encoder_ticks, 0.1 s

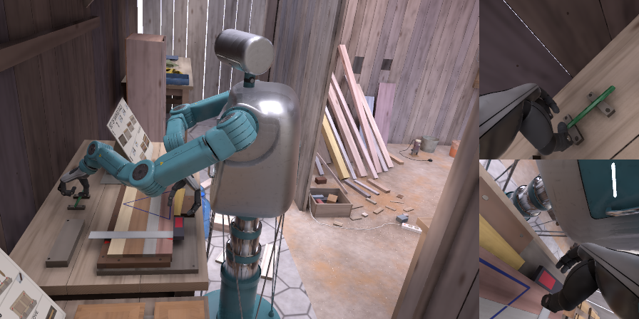R joints 71 -4 -95 100 84 -60 -92, 223 180 102, 25 52 -82, -96 4 -26, 58, tips 15 11 124, 21 83 125, 4 83 125. L joints 57 13 -55 63 16 -70 57, 634 138 47, 0 0 -100, -97 -24 0, 12, tips 17 -28 106, 18 -66 108, 6 -44 75. Torso joints 372. Base. Camera -62 1246 788, 8 -91 -41, -99 -13 9
2857,1997,972,3185,3000,1368,1004,58,15,11,124,21,83,125,4,83,125,2696,2192,1420,2766,2235,1253,2695,12,17,-28,106,18,-66,108,6,-44,75,372,0,0,2048

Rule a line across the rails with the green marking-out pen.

2857,1997,972,3185,3000,1368,1004,57,15,11,124,21,83,125,4,83,125,2686,2182,1416,2740,2224,1279,2700,12,17,-28,106,17,-66,107,6,-44,75,372,0,0,2048
